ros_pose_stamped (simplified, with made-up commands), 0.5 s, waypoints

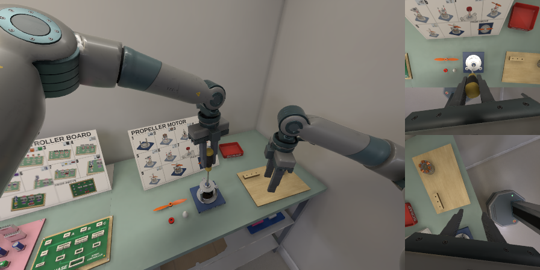R 469 -343 188, 0 0 -100, -94 35 0, 56. L 558 -129 246, -1 0 -100, 31 -95 0, 29. Base. Camera 143 -21 667, 80 -17 -57, -20 -98 0
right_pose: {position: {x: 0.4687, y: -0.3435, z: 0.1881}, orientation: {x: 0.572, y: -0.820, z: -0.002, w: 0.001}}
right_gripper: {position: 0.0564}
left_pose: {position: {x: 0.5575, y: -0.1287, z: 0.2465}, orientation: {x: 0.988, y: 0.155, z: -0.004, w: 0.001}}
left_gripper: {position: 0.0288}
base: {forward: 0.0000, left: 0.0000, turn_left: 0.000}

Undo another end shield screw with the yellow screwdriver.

right_pose: {position: {x: 0.4684, y: -0.3435, z: 0.1879}, orientation: {x: 0.572, y: -0.820, z: -0.002, w: 0.001}}
left_pose: {position: {x: 0.5648, y: -0.1708, z: 0.2465}, orientation: {x: 0.876, y: -0.482, z: -0.004, w: 0.002}}
left_gripper: {position: 0.0187}
base: {forward: 0.0000, left: -0.0001, turn_left: 0.000}
